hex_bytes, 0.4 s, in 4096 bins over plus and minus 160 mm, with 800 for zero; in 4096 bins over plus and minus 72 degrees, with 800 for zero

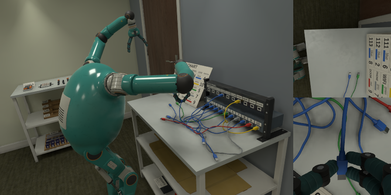R 171 498 1219, 0 99 11, -98 -3 21, 7, tips 0 -13 144, 12 13 146, -12 11 146. L -90 179 1603, 12 98 14, 94 -15 30, 126, tips 0 75 145, 12 -74 147, -12 -74 147. Base. Camera 1413, -4 35 94, 99 11 0

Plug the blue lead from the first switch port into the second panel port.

7E64BD65086479DB30FFF800800800800800800800800800800800800800800800000800800800800800800800800800800800800
